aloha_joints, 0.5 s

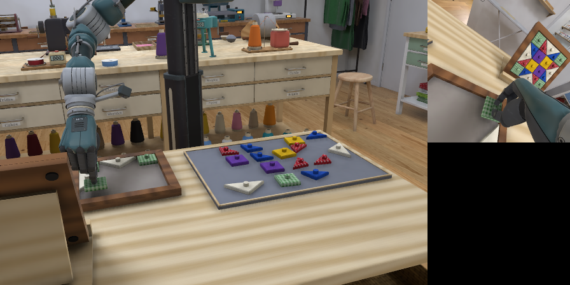R joints -34 47 34 75 54 -36 8, 280 -675 60, 3 0 -100, 75 -66 2, 1, tips 14 34 124, 17 56 126, 7 45 63, -10 43 56, -22 41 51. Torso joints 827. Base. Camera 1032 -1111 458, -62 70 -36, 76 66 -2
[-0.595, 0.817, 0.598, 1.302, 0.941, -0.629, 0.137, 0.02, 0.014, 0.034, 0.124, 0.017, 0.056, 0.126, 0.007, 0.045, 0.063, -0.010, 0.043, 0.056, -0.022, 0.041, 0.051, 0.827, 0.000, 0.000, 0.000]

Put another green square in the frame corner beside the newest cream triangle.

[-0.592, 0.815, 0.594, 1.297, 0.939, -0.625, 0.136, 0.00, 0.016, 0.041, 0.122, 0.017, 0.050, 0.123, 0.007, 0.045, 0.064, -0.010, 0.043, 0.057, -0.021, 0.042, 0.052, 0.827, 0.000, 0.000, 0.000]
